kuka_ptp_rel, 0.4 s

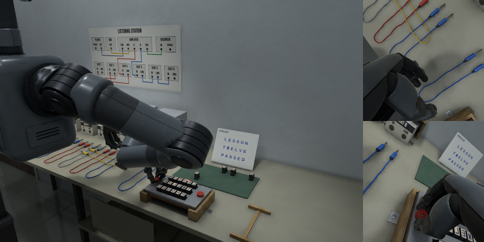R joints 35 63 -85 128 1 -70 100, 428 -128 71, 0 1 -100, 100 -5 0, 16, tips 16 29 123, 25 59 125, 6 62 124, -14 42 57. L joints 14 25 -32 128 39 -114 152, 443 70 176, 9 -71 -70, 8 -70 71, 46, tips 17 -16 124, 26 -79 125, 6 -78 124, -15 -79 121. Torso joints 725. Base. Camera -225 -776 607, 75 59 -31, 61 -79 -1

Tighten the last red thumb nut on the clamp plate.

R: PTP_REL {A1 -1.37, A2 -5.49, A3 1.95, A4 -1.29, A5 1.70, A6 -12.22, A7 8.97}
R: GRIP(0.7)
R: SET_thumb({thumb_x -0.3, thumb_y -0.6, thumb_z 0.5})
L: PTP_REL {A1 -0.02, A2 -0.01, A3 -0.08, A4 0.04, A5 -0.07, A6 0.01, A7 0.05}
L: GRIP(46.6)
